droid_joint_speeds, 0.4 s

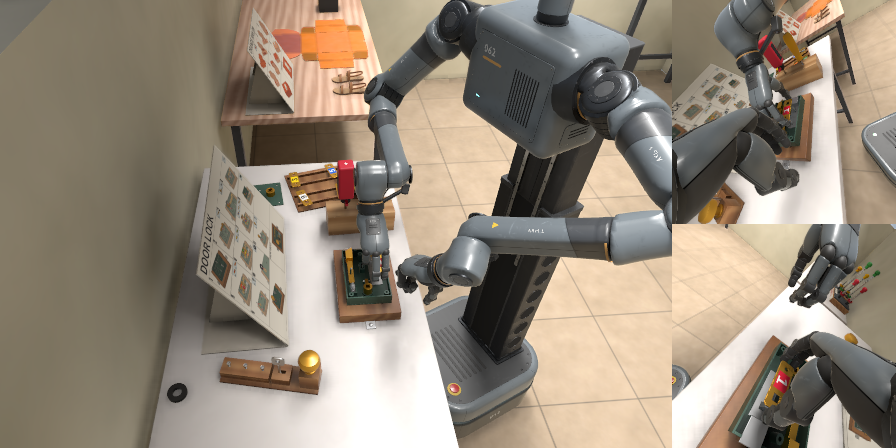R joints 23 36 -59 112 37 -59 1, 430 3 87, -5 -9 -100, 41 91 -10, 71, tips 17 2 123, 27 90 125, 6 90 125, -13 41 61. L joints 48 80 -78 126 89 -30 -34, 426 166 143, 1 0 -100, -19 98 0, 34, tips 17 -22 124, 26 -72 124, 6 -72 125, -13 -40 66. Torso joints 851. Base. Camera 905 697 1005, -33 -65 -69, -89 47 -1

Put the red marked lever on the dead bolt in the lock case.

[0.00, 0.00, -0.01, -0.01, -0.01, 0.01, -0.01, 0.42, 0.000, 0.000, 0.000, 0.000, 0.000, 0.000, 0.000, 0.000, 0.000, 0.000, 0.000, 0.000, 0.00, 0.00, 0.00, 0.00, 0.01, 0.00, -0.01, 0.65, 0.000, 0.000, 0.000, 0.000, 0.000, 0.000, 0.000, 0.000, 0.000, 0.000, 0.000, 0.000, 0.000, 0.000, 0.000, 0.000]
